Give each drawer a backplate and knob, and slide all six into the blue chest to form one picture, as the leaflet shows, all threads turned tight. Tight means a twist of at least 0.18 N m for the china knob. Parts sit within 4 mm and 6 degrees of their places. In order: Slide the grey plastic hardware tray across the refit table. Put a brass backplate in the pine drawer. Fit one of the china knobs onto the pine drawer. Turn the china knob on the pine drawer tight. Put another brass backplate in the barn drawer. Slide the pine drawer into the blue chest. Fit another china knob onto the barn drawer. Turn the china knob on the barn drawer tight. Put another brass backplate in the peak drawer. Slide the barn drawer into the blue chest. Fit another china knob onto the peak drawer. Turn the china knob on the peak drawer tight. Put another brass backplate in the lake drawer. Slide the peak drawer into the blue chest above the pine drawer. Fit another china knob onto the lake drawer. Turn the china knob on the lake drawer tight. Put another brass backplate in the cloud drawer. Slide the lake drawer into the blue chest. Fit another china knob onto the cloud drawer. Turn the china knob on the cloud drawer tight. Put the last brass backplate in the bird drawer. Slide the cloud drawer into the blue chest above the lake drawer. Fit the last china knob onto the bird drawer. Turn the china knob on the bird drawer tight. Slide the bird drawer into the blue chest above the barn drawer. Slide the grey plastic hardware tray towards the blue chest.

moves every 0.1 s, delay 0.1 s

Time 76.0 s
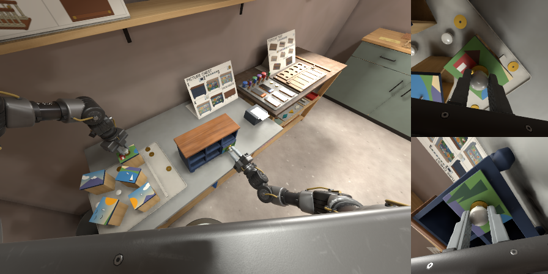C554 R534673354444499583466591478026e604627269 L392660341500600500531500595026e371550300

L500493499500497500500
R499500500501500499500 L500484500500492500500
R500500499505500494500 L505467501500480500500
R501500499509500486500 L511454501500468500500
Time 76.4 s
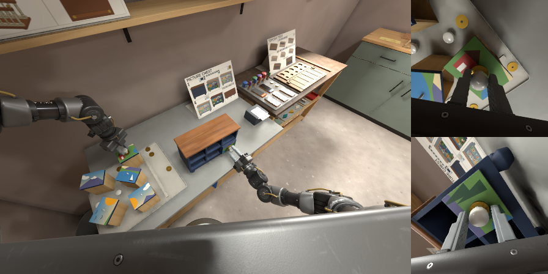C554 R534673354444500583466592478037e605627267 L392658341500600500527500596026e371548298

R501500499517500474500 L522445502500454500500
R501500500524500464500 L529445502500446500500e504474501
R500501500528500458500 L535450503500440500500e507477504
R501501501528500458500 L536456502499439499500e511482507
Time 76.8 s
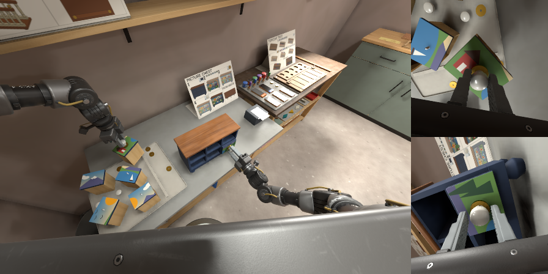C554 R534673354444500583497600498037e605626270 L399638342500600500472500596026e370539297

R501501500523500466500 L537461502499439499500e516481510
R500500500516500476463 L537465502500438500500e520479512
R500500499508500488500 L538468503500439500500e524472512
L538470503500438500500e525474512
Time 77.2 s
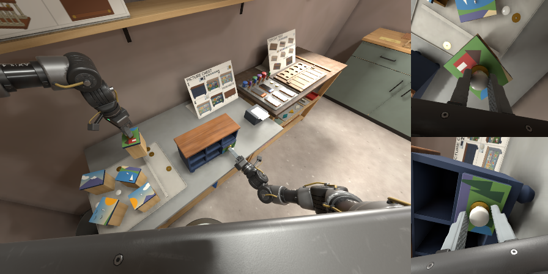C554 R534674354444500583541587528037e604625273 L413623342500600500411500545026e375531300

L538472502500439500500e527474511
L538474502500439500500e527479511
L538475503500439500500e529478510
L539477503500439500500e530481510
